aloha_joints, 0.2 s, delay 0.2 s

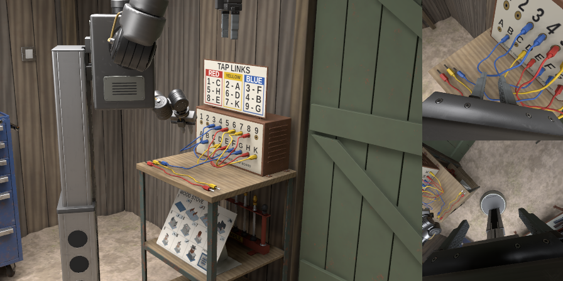R joints 161 9 -124 113 -40 57 -161, 377 -76 1445, 0 0 -100, 0 -100 0, 110. L joints 12 66 -70 123 80 -95 -126, 343 538 986, 27 56 -78, 89 -45 -1, 26. Torso joints 929. Base. Camera 0 -1576 1510, 20 94 -26, 98 -21 2
[0.207, 1.153, -1.224, 2.146, 1.399, -1.652, -2.191, 0.24, 2.809, 0.158, -2.158, 1.973, -0.702, 0.992, -2.812, 1.00, 0.929, 0.000, 0.000, 0.000]

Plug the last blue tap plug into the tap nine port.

[0.229, 1.081, -1.221, 1.954, 1.108, -1.883, -1.625, 0.24, 2.809, 0.158, -2.157, 1.974, -0.702, 0.990, -2.810, 1.00, 0.930, 0.000, 0.000, 0.000]
